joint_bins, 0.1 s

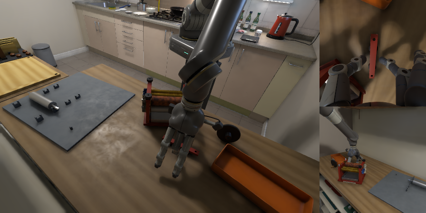R joints -68 51 -29 89 16 53 -15, 476 462 29, 3 2 -100, 88 48 4, 35, tips 0 -30 176, 30 115 165, 0 28 178, -30 116 164. Torso joints 791. Base. Camera 745 682 480, -45 -62 -65, -84 54 7

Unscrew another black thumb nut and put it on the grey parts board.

127 125 127 128 126 130 128 60 128 128 128 128 128 128 128 128 128 128 129 127 128 128 128 128
